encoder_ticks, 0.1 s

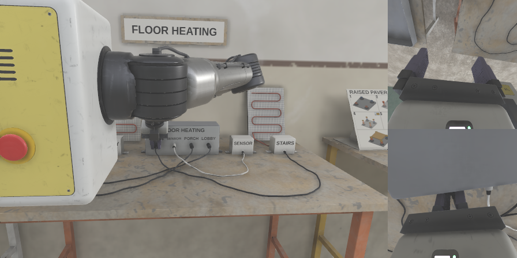R joints 97 43 -115 114 -121 63 -98, 534 -195 57, 42 0 -91, 0 -100 0, 14. L joints -8 120 23 123 122 -84 40, 364 364 318, 0 0 -100, 0 -100 0, 94. Torso joints 303. Base. Camera -403 -261 342, 97 -8 -23, -8 -100 2
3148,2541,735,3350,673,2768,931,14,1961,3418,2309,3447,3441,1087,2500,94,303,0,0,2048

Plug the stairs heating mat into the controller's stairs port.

3148,2542,734,3354,676,2770,932,26,1962,3417,2308,3449,3441,1087,2501,94,303,0,0,2048
